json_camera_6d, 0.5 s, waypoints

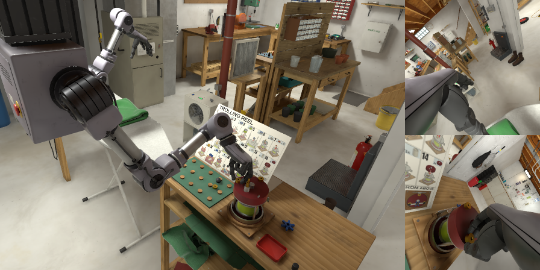R 137 165 1009, -14 97 21, 93 21 -31, 19, tips 15 30 124, 22 63 124, 5 63 125, -12 41 57, -27 39 53. L -335 -439 1459, -7 86 51, -73 30 -61, 96, tips 15 12 123, 26 -105 124, 5 -106 125, -16 -106 122, -40 -102 103. Base. Camera 805, 7 -86 -51
{"right": {"position": [0.137, 0.165, 1.009], "rotation": [0.341, -0.150, 0.928, 0.929, 0.205, -0.308], "gripper": 0.019, "thumb": [0.015, 0.030, 0.124], "index": [0.022, 0.063, 0.124], "middle": [0.005, 0.063, 0.125], "ring": [-0.012, 0.041, 0.057], "little": [-0.027, 0.039, 0.053]}, "left": {"position": [-0.335, -0.439, 1.459], "rotation": [0.679, 0.416, -0.604, -0.731, 0.303, -0.612], "gripper": 0.096, "thumb": [0.015, 0.012, 0.123], "index": [0.026, -0.105, 0.124], "middle": [0.005, -0.106, 0.125], "ring": [-0.016, -0.106, 0.122], "little": [-0.040, -0.102, 0.103]}, "base": [0.000, 0.000, 0.000]}

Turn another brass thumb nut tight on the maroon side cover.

{"right": {"position": [0.136, 0.165, 1.008], "rotation": [0.259, -0.160, 0.952, 0.959, 0.160, -0.234], "gripper": 0.021, "thumb": [0.015, 0.030, 0.124], "index": [0.022, 0.064, 0.124], "middle": [0.005, 0.064, 0.124], "ring": [-0.011, 0.041, 0.057], "little": [-0.027, 0.039, 0.053]}, "left": {"position": [-0.336, -0.438, 1.459], "rotation": [0.679, 0.416, -0.606, -0.731, 0.301, -0.612], "gripper": 0.096, "thumb": [0.015, 0.012, 0.123], "index": [0.026, -0.105, 0.124], "middle": [0.005, -0.106, 0.125], "ring": [-0.016, -0.106, 0.122], "little": [-0.040, -0.102, 0.103]}, "base": [0.000, 0.000, 0.000]}
